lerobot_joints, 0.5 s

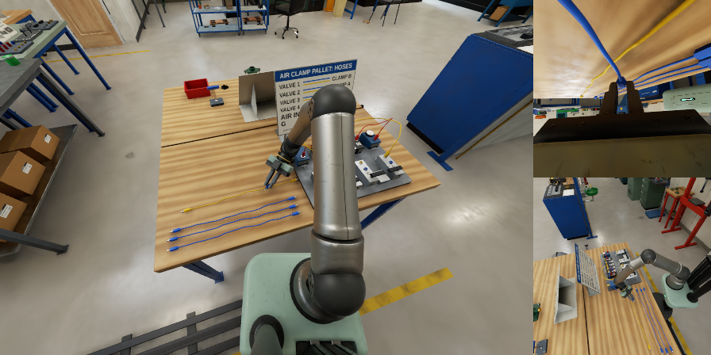R joints -1 50 3 100 31 74 23, 437 141 44, -59 49 -63, -64 -77 0, 14. Torso joints 592. Base. Head 0 55. Camera 5 150 713, 57 0 -82, 0 -100 0
{"j1.pos": -1.0, "j2.pos": 50.0, "j3.pos": 3.1, "j4.pos": 99.6, "j5.pos": 31.3, "j6.pos": 73.8, "j7.pos": 22.6, "grip.pos": 12, "t1.pos": 592.0, "forward.pos": 0.0, "left.pos": 0.0, "turn_left.pos": 0.0, "pan.pos": 0.1, "tilt.pos": 54.9}

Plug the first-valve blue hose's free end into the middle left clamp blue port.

{"j1.pos": -2.9, "j2.pos": 31.8, "j3.pos": -1.7, "j4.pos": 104.8, "j5.pos": 16.7, "j6.pos": 73.0, "j7.pos": 19.7, "grip.pos": 0, "t1.pos": 592.1, "forward.pos": 0.0, "left.pos": 0.1, "turn_left.pos": 0.0, "pan.pos": 0.1, "tilt.pos": 54.9}
